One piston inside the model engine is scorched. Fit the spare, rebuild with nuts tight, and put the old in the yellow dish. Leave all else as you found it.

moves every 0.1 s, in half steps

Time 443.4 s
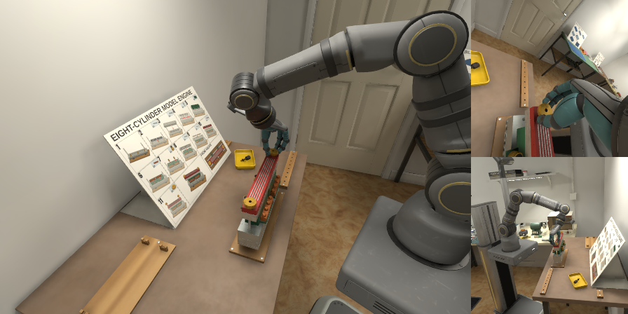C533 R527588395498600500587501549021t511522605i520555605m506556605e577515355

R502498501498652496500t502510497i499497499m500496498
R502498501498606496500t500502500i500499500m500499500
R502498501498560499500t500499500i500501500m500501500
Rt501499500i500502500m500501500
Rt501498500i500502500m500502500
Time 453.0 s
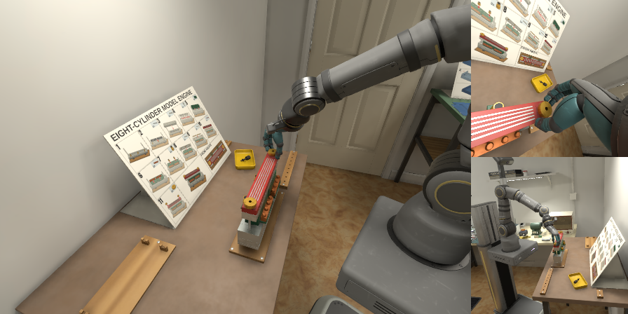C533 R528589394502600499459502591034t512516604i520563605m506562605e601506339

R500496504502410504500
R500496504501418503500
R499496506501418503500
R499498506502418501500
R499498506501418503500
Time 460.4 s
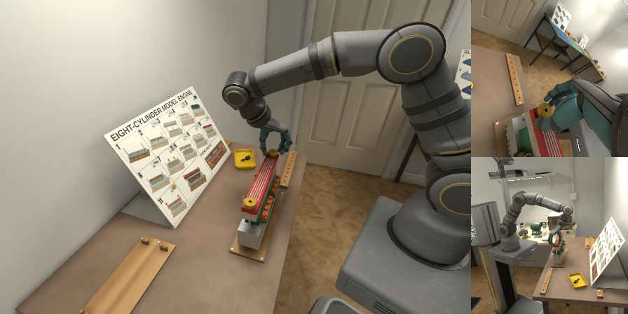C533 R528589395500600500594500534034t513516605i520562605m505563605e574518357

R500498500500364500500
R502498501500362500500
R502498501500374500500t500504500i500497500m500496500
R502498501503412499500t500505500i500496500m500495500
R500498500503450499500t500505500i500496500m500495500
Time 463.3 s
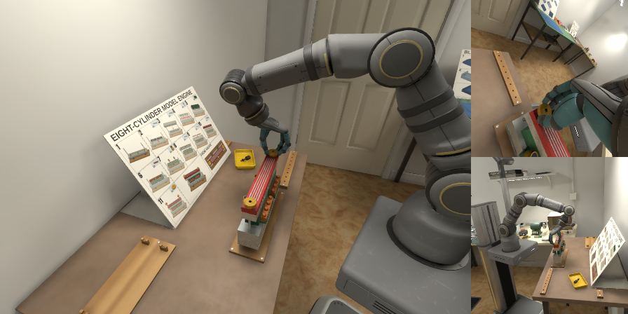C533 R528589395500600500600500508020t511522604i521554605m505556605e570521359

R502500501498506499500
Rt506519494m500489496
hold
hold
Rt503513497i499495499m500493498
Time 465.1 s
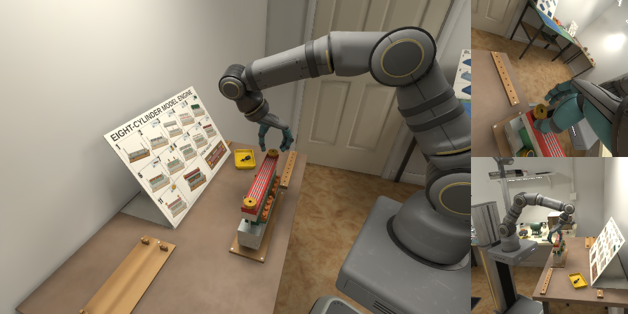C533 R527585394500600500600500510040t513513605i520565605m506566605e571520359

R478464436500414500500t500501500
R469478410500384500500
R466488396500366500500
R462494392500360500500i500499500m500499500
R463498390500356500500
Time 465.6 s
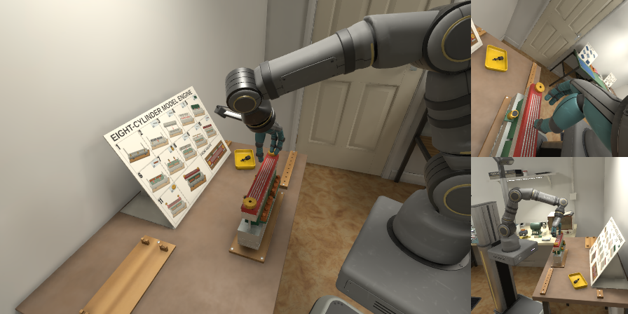C533 R521581377500600500564500577039t513513605i520565605m506565605e579512348

R463500390500356500500
R463502390500356500500
R462506392500356500500
R462510392500358500500
R462514394499360502500
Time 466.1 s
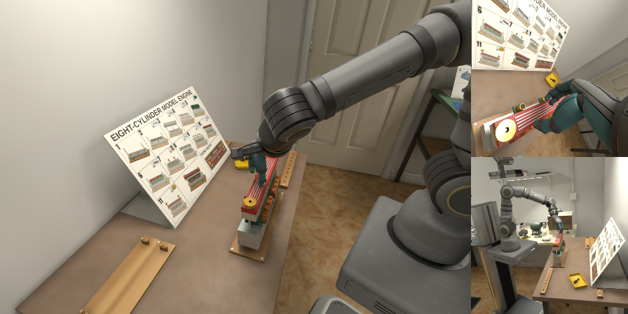C533 R513583356501600500474500596039t512513605i520565605m506565605e594507338

R466518404499372502500
R476530430499404502500
R486538457499440502500t500504500i500497500m500497500
R492532482t500510500i500491500m500491500
Rt500502500i500499500m500499500
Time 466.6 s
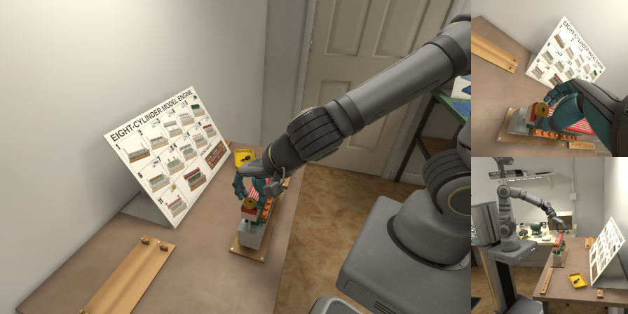C533 R509588344500600500429500570028t513519605i520559605m506559605e600506335

Rt501508499i500497500m500497500
Rt501515496i499493498m499494498
Rt502521494i499489498m499490497
hold
Ri499491498m500493498
Rt502518494
hold
R499498502500500500500
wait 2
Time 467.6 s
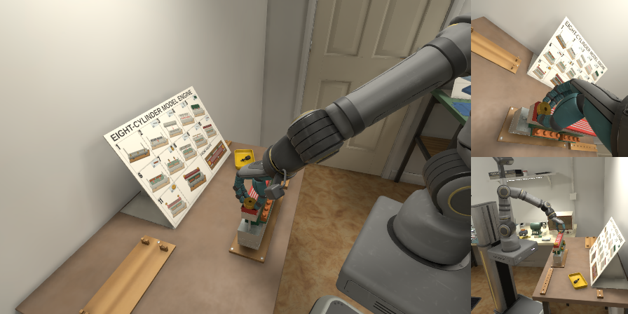C533 R509589344500600500428500570021t512523604i520557605m505556604e599506335

R498498503500532500500
R498498503500564500500
R498500503500592500500
R498498503500604500500
R500498504500610500500
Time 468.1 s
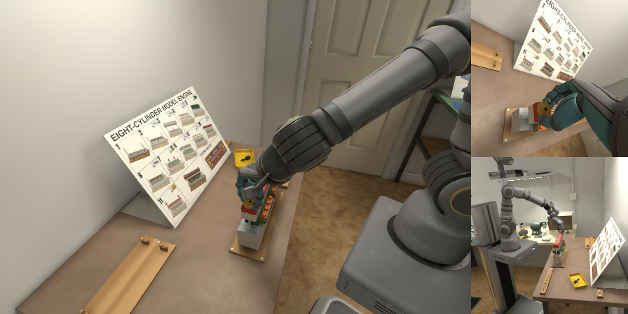C533 R509589344500600500459500591021t511523604i520556605m505556604e591508338

R500498504500612500500t505519495
R500500504500612500500
R500500504503612499500
R500500504501610498500
R500500504501610498500t506519494
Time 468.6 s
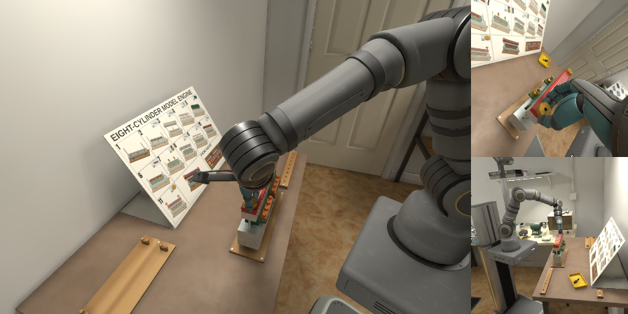C533 R509589344500600500530501595021t510523604i520556605m505556604e574514340

R500500504501610498500
R500500504501606498500e440546516
R501498505501580498500
R502498504
hold
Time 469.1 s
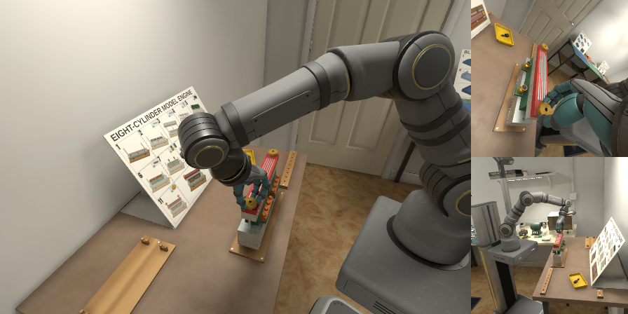C533 R509589344500600500579500562021t511523604i520556605m505557605e564521342

hold
hold
Rt506519494
Rt505514496i499494499m500494498
Rt502505499i499498500m500498500
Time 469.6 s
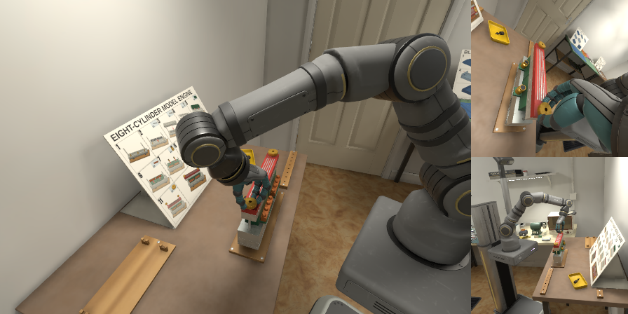C533 R509589344500600500581500559022t511522604i520556605m505557605e563522343

Rt500499500i500501500m500501500
Rt500499500i500501500m500501500
Rt500499500i500502500m500502500
Rt500499500i500503500m500503500
R501500503t501494500i500506500m500506500
Rt501491500i500507500m500506500
Rt501494500
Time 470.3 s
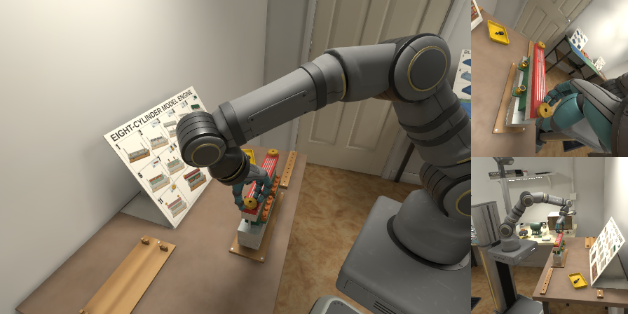C533 R509589344500600500581500559032t511517605i520561605m505562605e563522343

hold
Rt501500500m500501500
hold
R502496501
R502480501
R506460501500498500500t500498500i500503500m500503500
R525442494500484500500t500492500i500508500m500508500
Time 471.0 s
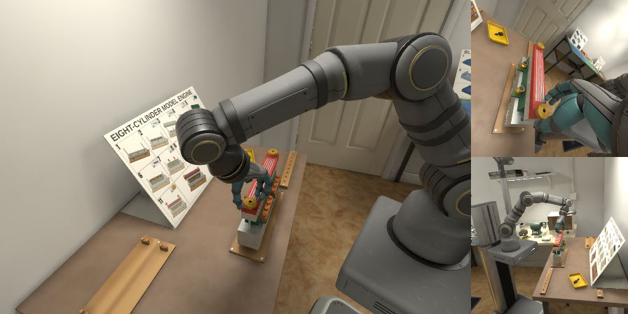C533 R509587344500600500581500559041t512513605i520566605m505566605e564521342

R546432485500466500500t500498500i500502500m500502500
R557436482500434500500t500494500i500505500m500505500
R554444483500408500500t500498500i500502500m500502500
R542454488500388500500t500492500i500508500m500508500
R530458492500380500500t500497500i500503500m500503500
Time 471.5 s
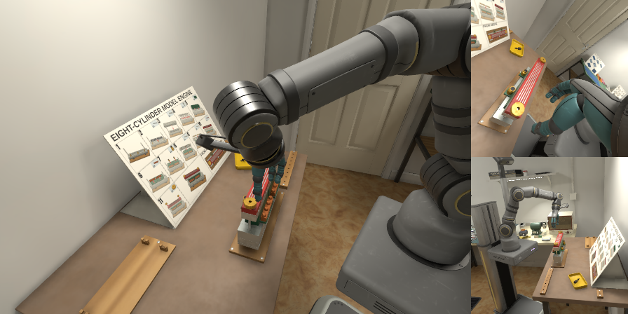C533 R517575341500600500549501587056t512505605i520574605m506574605e580511339

R524464495501386498500t500493500i500506500m500507500
R518470497503402499500i500505500
R513480498503432499500
hold
hold
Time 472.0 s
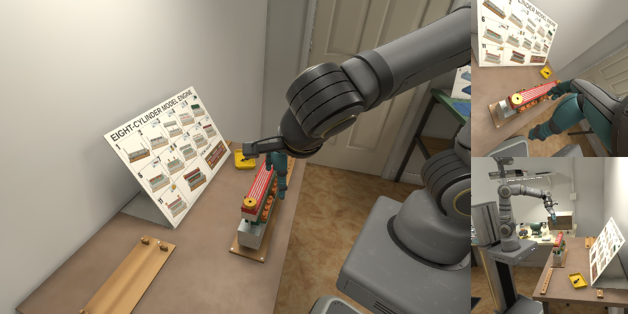C533 R521570340500600501492499600070t512498605i520581605m506580605e599506335

hold
hold
hold
hold
hold
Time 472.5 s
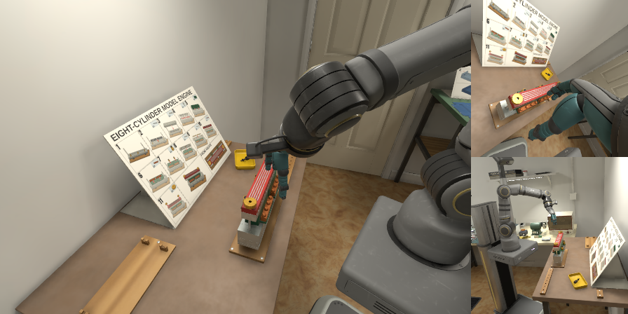C533 R521570340500600501490499599070t512498605i520581605m506580605e600506334

hold
hold
hold
hold
hold
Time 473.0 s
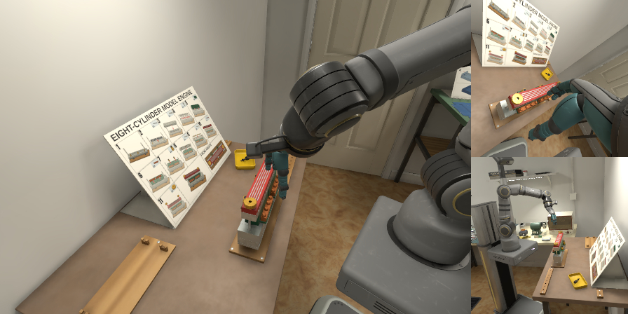C533 R521570340500600501490499599070t512498605i520581605m506580605e600506334

done
